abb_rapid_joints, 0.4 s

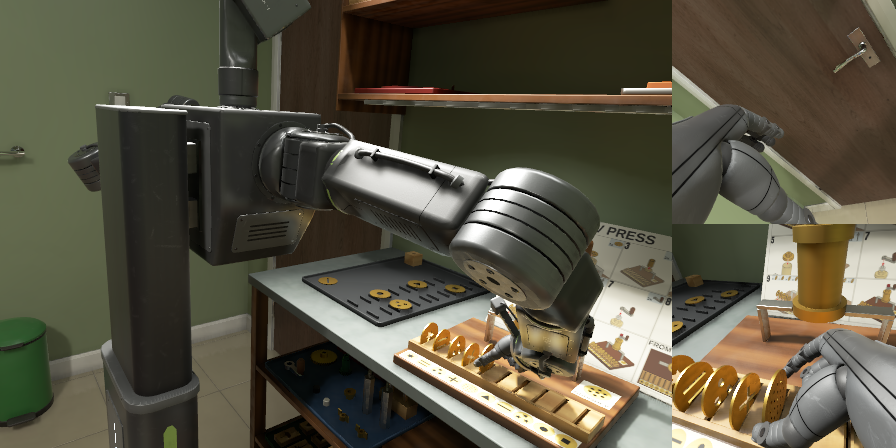R joints 86 95 -127 110 165 -21 -49, 375 -327 905, -4 70 -72, 100 6 0, 33, tips 13 8 104, 13 70 105, 6 38 53, -8 36 47, -18 35 43. L joints 116 130 -86 117 76 -63 10, 293 608 1158, 31 14 -94, -85 -40 -34, 81, tips 13 10 103, 18 -89 104, 3 -90 105, -11 -90 102, -24 -88 86. Torso joints 767. Base. Camera -286 -712 1304, 60 76 -24, 80 -60 6
T_ROB_R: MoveAbsJ [86.1,94.7,-127.2,110.0,165.3,-20.8,-48.6], vmax, fine, tool0;
T_ROB_R: g_MoveTo 32.8;
T_ROB_R: Set_thumb [13.3,8.2,104.5];
T_ROB_R: Set_index [12.9,69.6,105.4];
T_ROB_R: Set_middle [5.6,37.6,52.5];
T_ROB_R: Set_ring [-8.3,36.1,46.7];
T_ROB_R: Set_little [-18.4,34.9,43.2];
T_ROB_L: MoveAbsJ [116.4,130.4,-86.0,117.5,75.8,-63.1,10.0], vmax, fine, tool0;
T_ROB_L: g_MoveTo 80.6;
T_ROB_L: Set_thumb [12.6,10.4,103.3];
T_ROB_L: Set_index [17.7,-89.1,104.2];
T_ROB_L: Set_middle [3.3,-89.5,105.2];
T_ROB_L: Set_ring [-10.5,-90.1,102.1];
T_ROB_L: Set_little [-23.7,-87.9,85.7];
Set_torso [767.4];
Set_base [0.0,0.0,0.0];

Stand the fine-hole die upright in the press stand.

T_ROB_R: MoveAbsJ [103.2,94.6,-144.9,108.7,165.1,-20.9,-49.5], vmax, fine, tool0;
T_ROB_R: g_MoveTo 18.0;
T_ROB_R: Set_thumb [13.4,19.3,103.6];
T_ROB_R: Set_index [13.7,58.0,104.5];
T_ROB_R: Set_middle [5.5,37.7,52.5];
T_ROB_R: Set_ring [-8.4,35.4,47.2];
T_ROB_R: Set_little [-18.1,34.9,43.3];
